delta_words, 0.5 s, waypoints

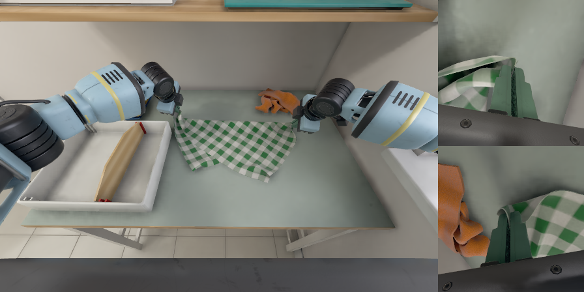R 285 437 445, 1 88 47, -18 46 -87, 2. L -173 438 534, 1 88 47, 20 -46 86, 3. Base. Head 0 52. Camera 1278, 0 79 61, 100 0 0

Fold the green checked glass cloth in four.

R down 15 away 10 tipaway 0 close 2 L right 2 down 14 away 12 tipaway 0 open 2 B500500500
